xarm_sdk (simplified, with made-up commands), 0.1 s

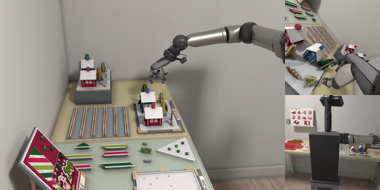R 485 -482 120, 0 0 -100, 100 -3 0, 25, tips 12 13 105, 13 66 105, 5 37 63, -8 34 56. Base. Camera 721 683 614, -13 -89 -43, -99 14 1
arm.set_servo_cartesian([484.9, -481.9, 120.4, 179.9, 0.0, 88.1])
arm.set_gripper_position(265)
arm.move_thumb(12.5, 13.4, 104.7)
arm.move_index(13.0, 65.6, 105.2)
arm.move_middle(5.4, 36.6, 62.8)
arm.move_ring(-8.3, 33.9, 55.8)
base.move(0.0, 0.0, 0.0)

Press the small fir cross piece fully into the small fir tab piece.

arm.set_servo_cartesian([499.1, -482.6, 161.8, 179.9, 0.0, 88.1])
arm.set_gripper_position(279)
arm.move_thumb(12.6, 12.9, 104.6)
arm.move_index(13.1, 65.6, 105.1)
arm.move_middle(5.3, 36.6, 62.8)
arm.move_ring(-8.2, 33.9, 55.9)
